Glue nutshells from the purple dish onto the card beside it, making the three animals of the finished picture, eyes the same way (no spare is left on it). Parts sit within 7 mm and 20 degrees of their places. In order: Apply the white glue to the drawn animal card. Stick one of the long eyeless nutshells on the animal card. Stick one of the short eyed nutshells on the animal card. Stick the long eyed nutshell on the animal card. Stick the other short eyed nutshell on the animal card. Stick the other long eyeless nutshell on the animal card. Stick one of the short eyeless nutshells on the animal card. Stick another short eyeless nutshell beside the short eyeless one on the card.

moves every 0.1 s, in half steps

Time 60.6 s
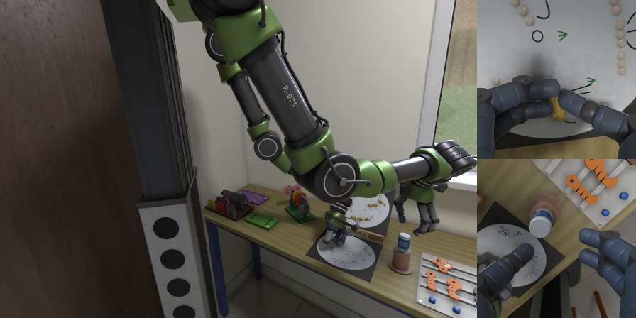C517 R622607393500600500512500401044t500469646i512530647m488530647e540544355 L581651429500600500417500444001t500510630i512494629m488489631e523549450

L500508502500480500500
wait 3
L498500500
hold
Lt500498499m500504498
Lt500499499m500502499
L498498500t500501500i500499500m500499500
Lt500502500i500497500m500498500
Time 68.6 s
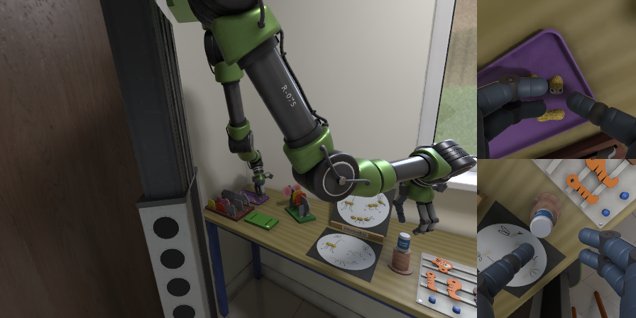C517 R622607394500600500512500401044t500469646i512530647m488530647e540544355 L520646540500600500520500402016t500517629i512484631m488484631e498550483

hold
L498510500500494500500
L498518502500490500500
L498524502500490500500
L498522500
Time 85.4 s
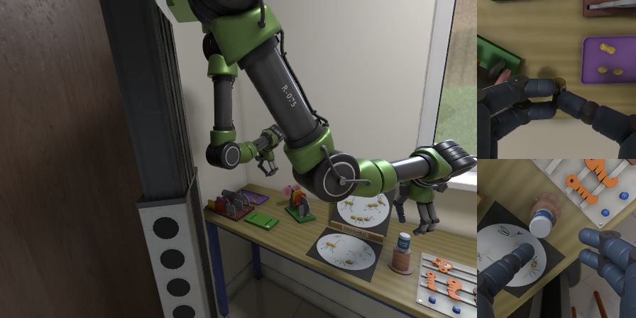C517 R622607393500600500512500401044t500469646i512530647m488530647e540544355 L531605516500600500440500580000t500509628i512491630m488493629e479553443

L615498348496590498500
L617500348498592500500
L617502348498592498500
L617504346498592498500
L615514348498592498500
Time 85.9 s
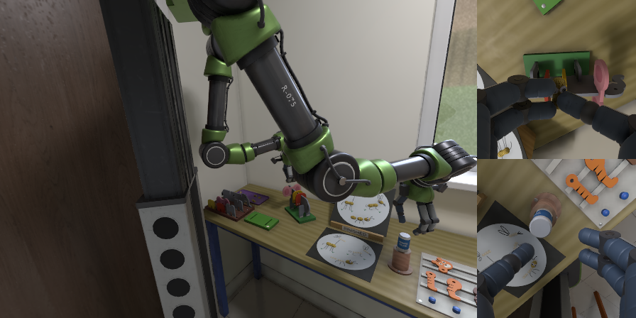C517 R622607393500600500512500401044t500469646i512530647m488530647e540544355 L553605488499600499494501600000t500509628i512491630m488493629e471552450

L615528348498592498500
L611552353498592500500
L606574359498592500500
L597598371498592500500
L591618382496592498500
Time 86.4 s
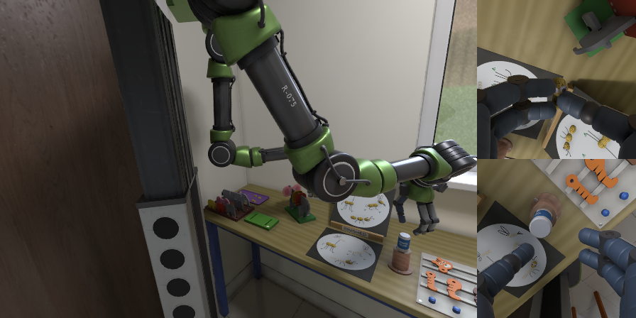C517 R622607393500600500512500401044t500469646i512530647m488530647e540544355 L574615462498600500551501586000t500509628i512491630m488493629e480554456

L582634393496590498500
L573644401496584498500
L564640414498568498500
L553628428498548498500
L536600448498530498500
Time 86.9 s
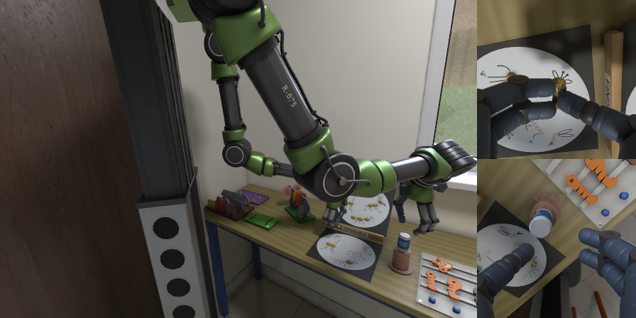C517 R622607393500600500512500401044t500469646i512530647m488530647e540544355 L588640444497600500586502551000t500509628i512491630m488493629e495554454

L520574467
L509542485
L502522494
hold
hold
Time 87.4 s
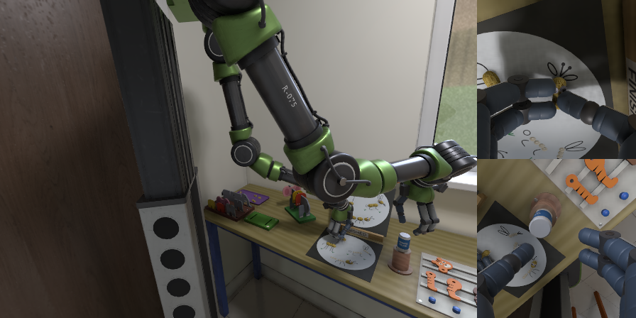C517 R622607393500600500512500401044t500469646i512530647m488530647e540544355 L591650440498600499589502545000t500509628i512491630m488493629e502554452

hold
hold
L498504500
L498510500
hold
hold
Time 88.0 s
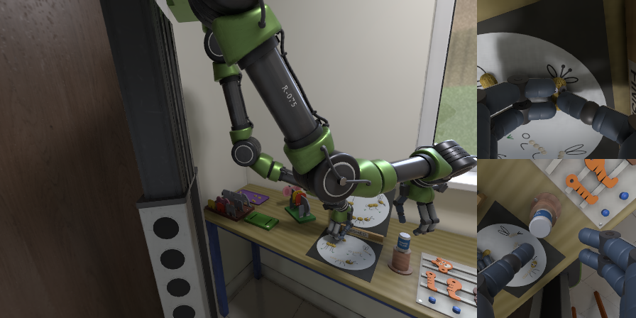C517 R622607393500600500512500401044t500469646i512530647m488530647e540544355 L591651440498600499589502545000t500509628i512490630m488493629e503554452

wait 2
Li500501500
Lt500499500
Lt500501500i500499500m500499500
Lt500503500i500498500m500498500
Lt500504500i500496500m500496500
L500498498t500505500i500495500m500495500
L500494500t500505501m500493501
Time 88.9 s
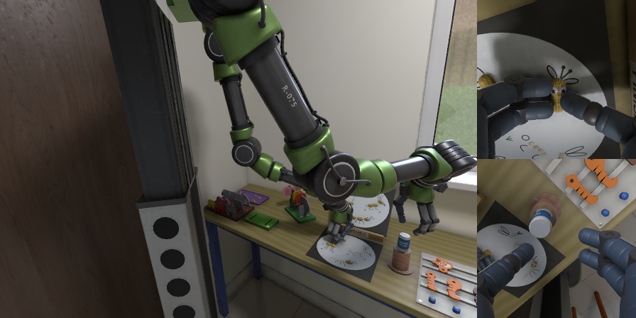C517 R622607393500600500512500401044t500469646i512530647m488530647e540544355 L591651440498600499589502545007t500513628i512487630m488490629e503554452

L498490500500500498500t500504501i500497500
L496480502502500496500
L491466507504498494500
L478436523505494492500
L463406541507486490500
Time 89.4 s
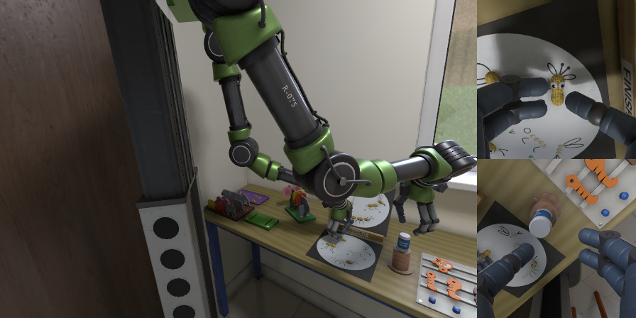C517 R622607393500600500512500401044t500469646i512530647m488530647e540544355 L590647441500600501589499546015t500516629i512484630m488485630e499554453

L445376562507468490500
L432358579509450491500
L421354593507432490500
L415356602507420492500
L406372616506412494500
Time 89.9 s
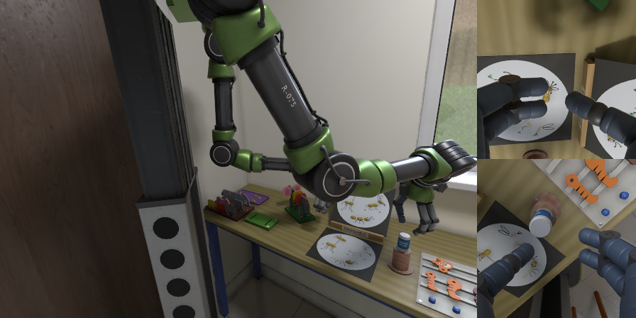C517 R622607393500600500512500401044t500469646i512530647m488530647e540544355 L579622455506600506571492570015t500516629i512484630m488485630e480554458

L399388625504408498500
L390414637504408500500
L384436644502408502500
L377460650502408502500
L375478654502406502500
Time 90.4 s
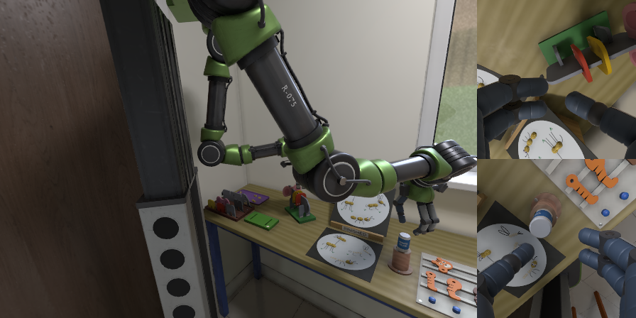C517 R622607393500600500512500401044t500469646i512530647m488530647e540544355 L559606481503600509520490598015t500516629i512484630m488485630e468551454

L375490656502406502500
L375496656502406502500
L373498655502408502500
L373500655502408502500
L373504657502408502500
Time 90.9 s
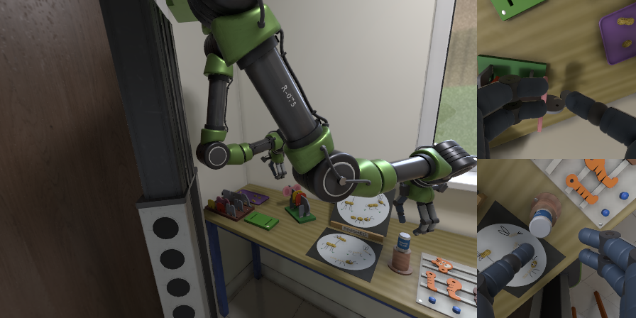C517 R622607393500600500512500401044t500469646i512530647m488530647e540544355 L536605510497600508461491592015t500516629i512484630m488485630e472551442

L373510657502406502500
L373524657502406502500
L375542654502406502500
L379568646502408502500
L386590638502408502500
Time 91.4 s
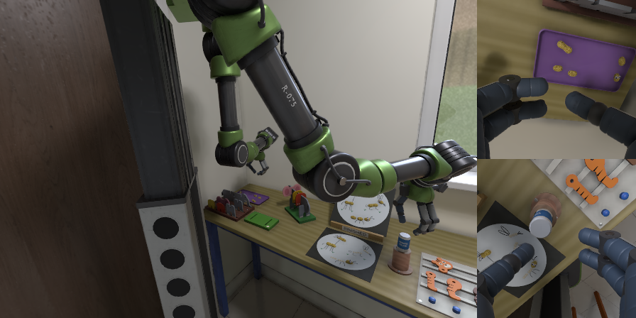C517 R622607393500600500512500401044t500469646i512530647m488530647e540544355 L514610539492600505416491554015t500516629i512484630m488485630e490554452

L395614627502408502500
L406628616502412502500
L417632600502424502500
L426626587502440502500
L437610572500458502500
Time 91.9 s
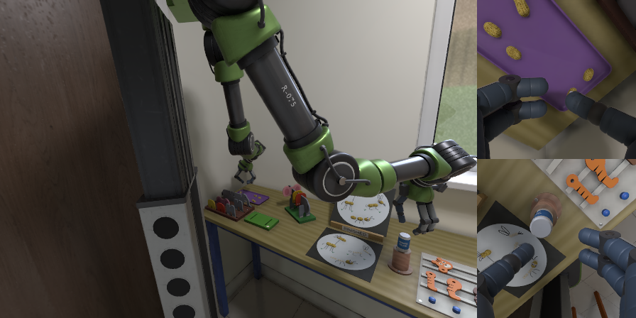C517 R622607394500600500512500401044t500469646i512530647m488530647e540544355 L497634560490600500401490504015t500516629i512484630m488485630e499550481

L448588556500474502500
L463560536
L479532519502494500500
hold
hold
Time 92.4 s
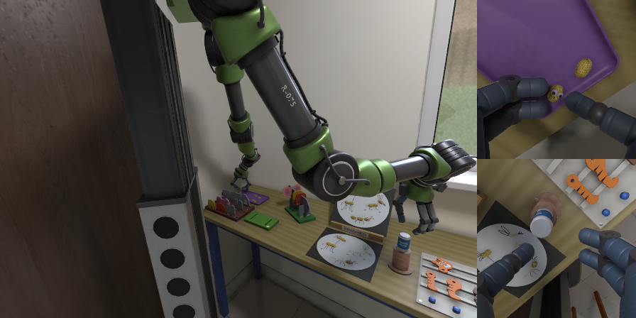C517 R622607394500600500512500401044t500469646i512530647m488530647e540544355 L491646569490599499401490492015t500516629i512484630m488485630e500542501

hold
hold
L494500498
L480504501
L464508501
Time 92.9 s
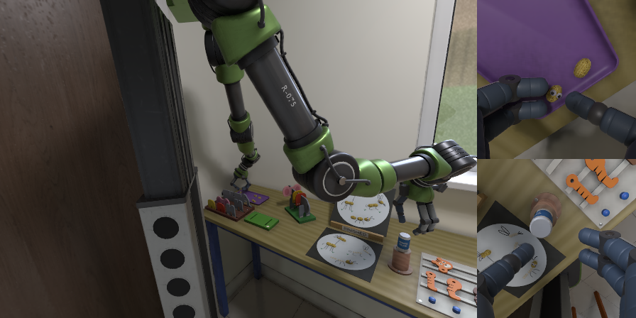C517 R622607394500600500512500401044t500469646i512530647m488530647e540544355 L490646568490599499401490492015t500516629i512484630m488485630e500542501

L462514501
L470516500
L484514499
L492512497
hold
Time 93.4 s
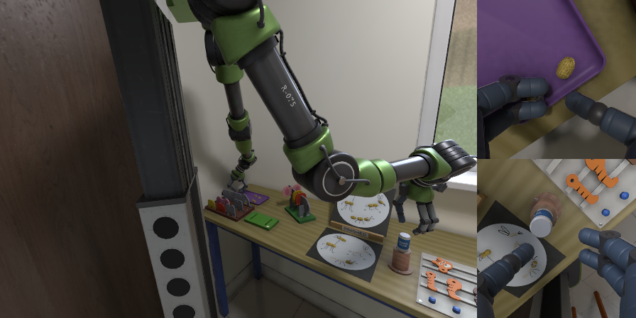C517 R622607394500600500512500401044t500469646i512530647m488530647e540544355 L485649569490599499401490492015t500516629i512484630m488485630e499540505

hold
Lm500499501
hold
hold
L503498492m500498501
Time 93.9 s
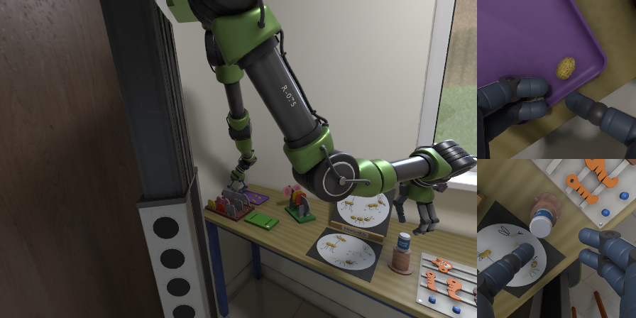C517 R622607394500600500512500401044t500469646i512530647m488530647e540544355 L485650569490599500401490492015t500516629i512484630m488485630e499539506

L505498486
L509498481m500498502
L510498479
L512498477m500498502
L512498479
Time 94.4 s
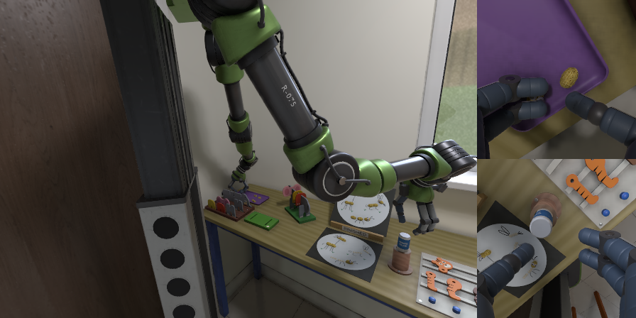C517 R622607394500600500512500401044t500469646i512530647m488530647e540544355 L487649566490599500401490492015t500516629i512484630m488485630e499542501

L507494484
L507488492498504498500
L510482503499532488500m500498501
L517480511500564478500m500500499
L525482518499588480500m500501499
